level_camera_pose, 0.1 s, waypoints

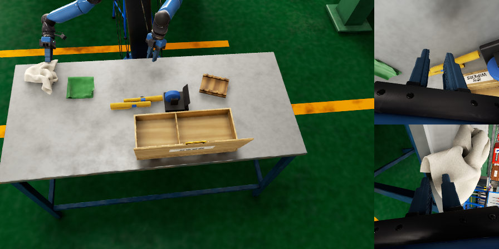R -669 1450 1170, 3 50 -86, 2 -86 -50, 21. L -87 1315 1116, -23 93 -30, 79 0 -61, 26. Base. Camera 2312, 7 88 48, 100 -8 0
R333863542503550414502414450021 L478829529477593470579500439026 B500500500

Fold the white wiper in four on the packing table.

R333862543503550414502414450010 B500499500
